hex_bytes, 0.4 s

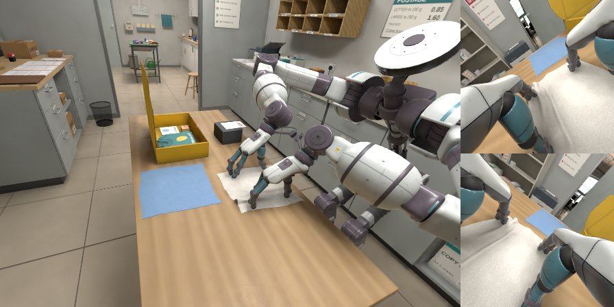R 112 507 721, -2 100 -1, -89 -3 -46, 119, tips 22 -18 149, 30 128 154, 6 131 154. L 178 506 563, -2 100 -1, 94 2 35, 118, tips 22 9 152, 30 -128 154, 6 -130 154. Base. Camera 525, 4 52 86, 100 -7 0

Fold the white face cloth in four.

8008008008008008000098018368288008008008008008007B180180C7F97FD77B039800800800800800800800800800800800800
